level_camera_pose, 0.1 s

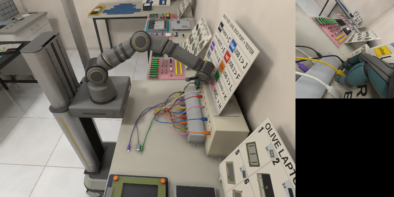R 250 641 795, 6 100 2, 12 -3 99, 14, tips 16 26 105, 21 53 106, 4 52 106. Base. Camera 776, -4 67 74, 100 5 0
R562660449506600502512497599014t500500500i500500500m500500500 B500500500

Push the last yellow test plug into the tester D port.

R563660449506600502513497599024t497496500i499505500m500505500
